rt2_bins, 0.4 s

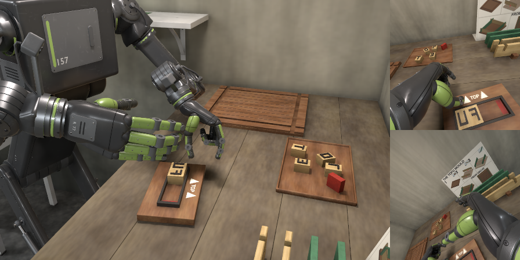R 536 -171 297, 10 97 -23, 99 -13 -11, 96, tips 15 -12 123, 21 106 124, 4 106 125, -13 107 122, -28 104 102. L 466 74 90, 26 -40 -88, -83 -56 0, 33, tips 15 -13 125, 15 -80 125, 6 -43 74, -10 -41 66, -21 -39 59. Base. Camera 923 -562 538, -55 71 -44, 80 61 0

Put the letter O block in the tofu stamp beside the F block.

0 128 128 128 128 128 128 0 128 128 128 128 128 128 128 128 128 128 128 128 128 128 128 182 197 133 128 128 149 165 128 128 128 128 128 128 128 128 128 128 128 128 128 128 128 128 128 128
